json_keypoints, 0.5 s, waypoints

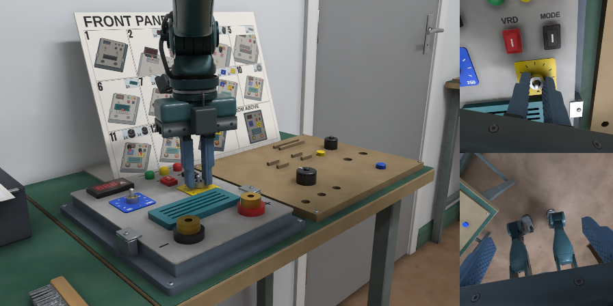R 412 -63 270, 0 0 -100, 0 -100 0, 110. L 278 540 38, 0 0 -100, 25 -97 0, 17. Base. Camera -338 581 269, 94 -14 -30, -15 -99 -1
{"right": {"points": [411.6, -63.2, 390.1, 411.6, 1.8, 270.1, 411.6, -128.2, 270.0]}, "left": {"points": [278.5, 541.0, 157.7, 282.9, 522.7, 37.7, 273.7, 558.2, 37.6]}, "base": [0.0, 0.0, 0.000]}

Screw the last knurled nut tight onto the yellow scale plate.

{"right": {"points": [411.8, -62.7, 390.0, 411.8, 2.3, 270.0, 411.8, -127.7, 270.0]}, "left": {"points": [279.0, 541.6, 155.9, 285.2, 516.1, 36.0, 272.2, 566.1, 35.8]}, "base": [-0.1, -0.1, 0.000]}
